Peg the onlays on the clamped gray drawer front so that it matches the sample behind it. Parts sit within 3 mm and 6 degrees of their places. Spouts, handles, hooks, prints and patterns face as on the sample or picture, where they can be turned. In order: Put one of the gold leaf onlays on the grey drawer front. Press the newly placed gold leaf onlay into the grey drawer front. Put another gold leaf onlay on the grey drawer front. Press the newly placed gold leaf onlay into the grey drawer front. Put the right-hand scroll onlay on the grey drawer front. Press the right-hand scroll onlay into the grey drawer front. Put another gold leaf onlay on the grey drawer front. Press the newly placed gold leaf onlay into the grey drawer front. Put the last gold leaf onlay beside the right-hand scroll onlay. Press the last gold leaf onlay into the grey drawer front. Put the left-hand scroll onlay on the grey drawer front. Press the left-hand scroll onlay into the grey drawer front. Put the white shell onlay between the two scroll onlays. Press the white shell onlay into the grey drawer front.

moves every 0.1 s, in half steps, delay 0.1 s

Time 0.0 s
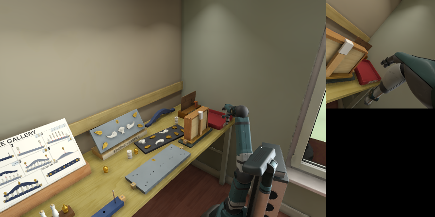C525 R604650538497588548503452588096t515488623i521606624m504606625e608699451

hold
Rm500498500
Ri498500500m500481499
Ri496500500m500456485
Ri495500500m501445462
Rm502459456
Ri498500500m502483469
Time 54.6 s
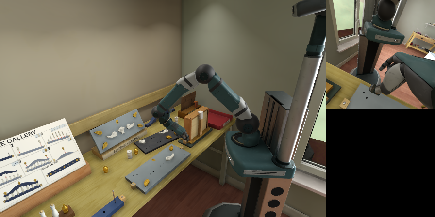C525 R525665492527592528576497435034t515513624i515581626m506543574e550560475

B500500582
R500500500 B500500583
B500500584
B500500583
B500500581
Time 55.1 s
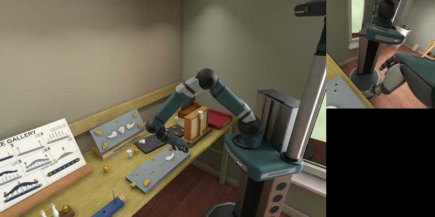C525 R520665461518592535592497461034t515513624i515581626m506543574e550560452

B500500578
B500500574
B500500570
B500500564
B500500557
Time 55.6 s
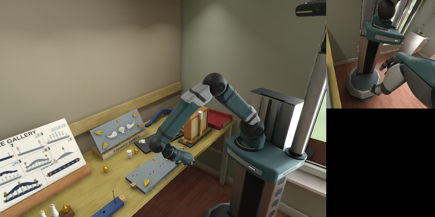C525 R524665433507592538599497487034t515513624i515581626m506543574e555560434

B500500550
B500500543
R499500503 B500500535
B500500526
B500500516
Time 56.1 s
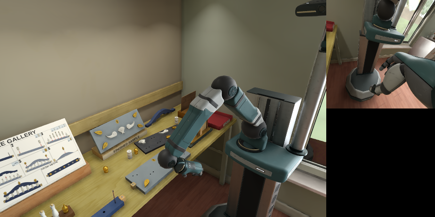C525 R530665417501592539600497504034t515513624i515581626m506543574e560560424

R498500501 B500500507
B502500498
B508500488
R498500501 B515500477
B521499466
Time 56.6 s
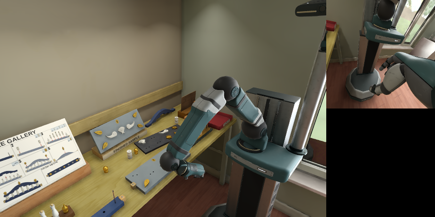C525 R529665416501592539600497504034t515513624i515581626m506543574e557560423

R496500502 B526499457
B532498449
R498500501500500500500 B537498442
R498502501 B541498435
B545497429
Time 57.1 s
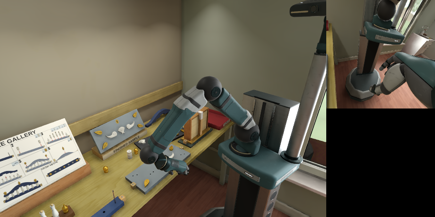C525 R509665424508592538599497485034t515513624i515581626m506543574e536560427

R499500503 B548496423
B550496422
B551496421
B551496420
B551496420
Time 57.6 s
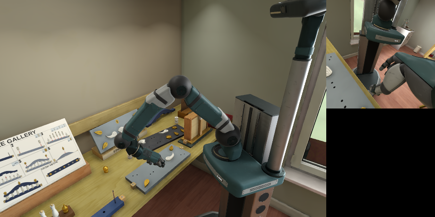C525 R481665444519592534590497457034t515513624i515581626m506543574e507560439

B550496422
B548496425
B544497431
B540497438
B536497444
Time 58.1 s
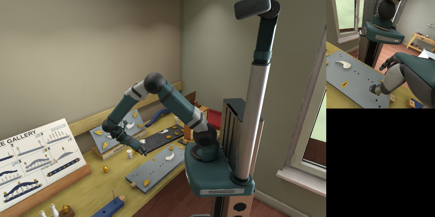C525 R460665470528592527575497434034t515513624i515581626m506543574e485560457

B531498452
B525498462
R501500497 B519499470
B513499479
B507499489
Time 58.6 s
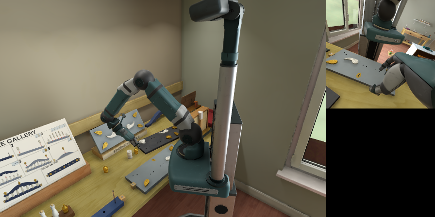C525 R452665486531592523564497423034t515513624i515581626m506543574e475560468

R501498497
hold
hold
hold
hold
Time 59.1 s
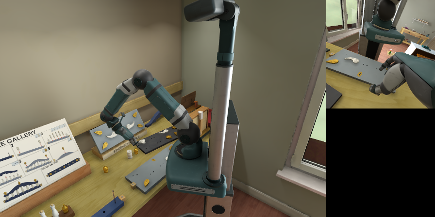C525 R451665487532592523563497423034t515513624i515581626m506543574e475560468

hold
hold
R501500502 B500500500
R505504511500504500500
R514508524500508500500
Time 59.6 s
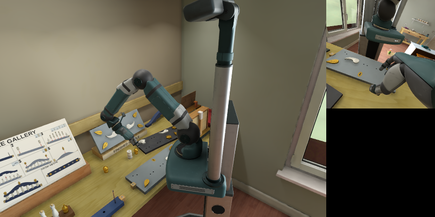C525 R452665487532592522563497422034t515513624i515581626m506543574e475560469

R526512543499514503500
R538518557499520503500
R552522568499526503500
R558524571499528503500
R565524570499530503500
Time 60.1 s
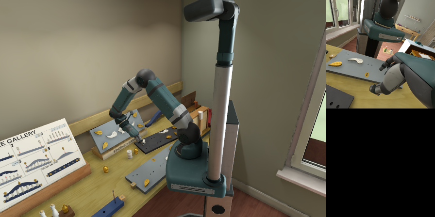C525 R462669501533593516548497412034t515513624i515581626m506543574e480561481

R567524567501530502500
R566526565501530502500
R565526566501528502500
R562526570502528504500
R560526571502526504500
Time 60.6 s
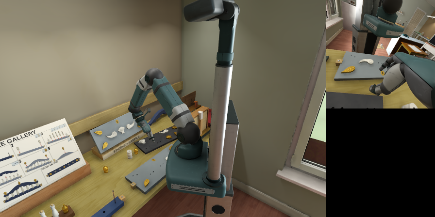C525 R480676520534594506522498403034t515513624i515581626m506543574e491565496

R560524571501526502500
R558524571501524502500
R558526571502524504500
R560524571502522504500
R558520571501522502500
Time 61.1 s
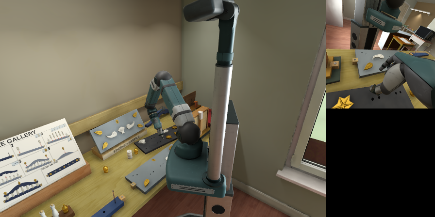C525 R497683539531595498499498400034t515513624i515581626m506543574e503575510

R558516571503520501500
R558510571504518503500
R557506570504516503500
R553512565503516501500
R547522557503512501500
